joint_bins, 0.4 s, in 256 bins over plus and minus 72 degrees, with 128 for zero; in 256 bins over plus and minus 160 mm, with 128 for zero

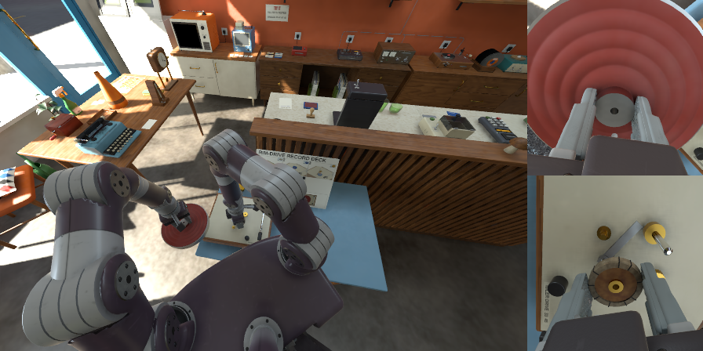R joints -19 39 37 104 -32 0 -24, 339 -93 117, 0 0 -100, 96 -26 0, 51. L joints -10 29 35 96 -1 20 11, 419 126 192, 1 0 -100, 0 -100 0, 38. Torso joints 859. Base. Camera 6 -35 926, 51 -29 -81, -49 -87 0

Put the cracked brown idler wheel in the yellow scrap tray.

138 160 72 150 132 129 133 111 128 127 128 129 128 127 128 74 128 128 128 128
